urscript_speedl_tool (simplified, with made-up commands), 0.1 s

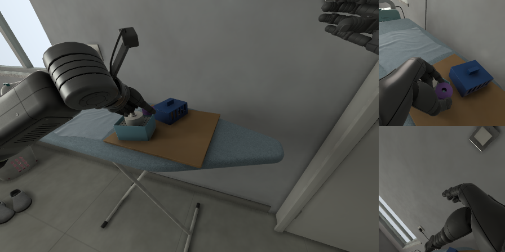R 243 -25 286, -92 -11 38, 40 -35 85, 96, tips 15 -12 123, 21 106 124, 4 106 125, -13 107 122, -28 104 102. L -132 185 381, 46 74 49, 73 0 -69, 20, tips 15 -22 124, 15 -69 125, 6 -45 63, -10 -42 56, -22 -41 51. Camera 1177, -1 55 83, 100 3 0

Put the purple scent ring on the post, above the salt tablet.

right: speedl(in_tool([0.000, 0.000, 0.001, 0.00, 0.00, 0.00]), a=5)
right: rq_move(0)
right: set_thumb([0.000, 0.000, 0.000])
right: set_index([0.000, 0.000, 0.000])
right: set_middle([0.000, 0.000, 0.000])
right: set_ring([0.000, 0.000, 0.000])
right: set_little([0.000, 0.000, 0.000])
left: speedl(in_tool([-0.023, -0.139, -0.081, 0.10, 0.01, -0.10]), a=5)
left: rq_move(243)
left: set_thumb([0.000, 0.000, 0.000])
left: set_index([0.000, 0.000, 0.000])
left: set_middle([0.000, 0.000, 0.000])
left: set_ring([0.000, 0.000, 0.000])
left: set_little([0.000, 0.000, 0.000])
